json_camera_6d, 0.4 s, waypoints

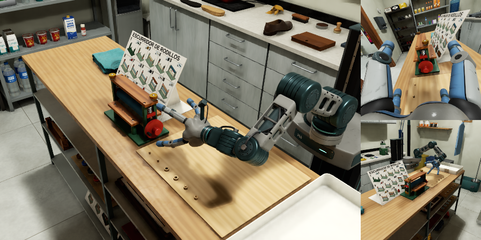R -16 9 1233, -63 -23 74, 53 56 63, 160, tips 0 -93 158, 94 0 158, 0 94 158, -94 0 158. Base. Camera 875, 0 -83 -56
{"arm": {"position": [-0.016, 0.009, 1.233], "rotation": [0.563, -0.793, 0.233, 0.533, 0.564, 0.631], "gripper": 0.160, "thumb": [0.000, -0.093, 0.158], "index": [0.094, 0.000, 0.158], "middle": [0.000, 0.094, 0.158], "ring": [-0.094, 0.000, 0.158]}, "base": [0.000, 0.000, 0.000]}

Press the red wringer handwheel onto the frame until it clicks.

{"done": true}
